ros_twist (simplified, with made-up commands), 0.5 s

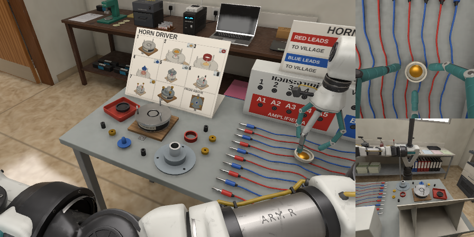R 622 -549 883, -1 1 -100, 84 -54 -1, 66, tips 0 -40 200, 34 19 199, -34 20 199. Base. Camera 0 -333 1385, 75 25 -61, 32 -95 0

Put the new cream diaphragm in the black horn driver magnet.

twist: {linear: {x: -0.001, y: -0.005, z: -0.035}, angular: {x: 0.00, y: 0.00, z: 0.01}}
gripper: {position: 0.066}
thumb: {thumb_x: 0.000, thumb_y: 0.000, thumb_z: 0.000}
index: {index_x: 0.000, index_y: 0.000, index_z: 0.000}
middle: {middle_x: 0.000, middle_y: 0.000, middle_z: 0.000}
cmd_vel: {linear: {x: 0.000, y: 0.000}, angular: {z: 0.000}}
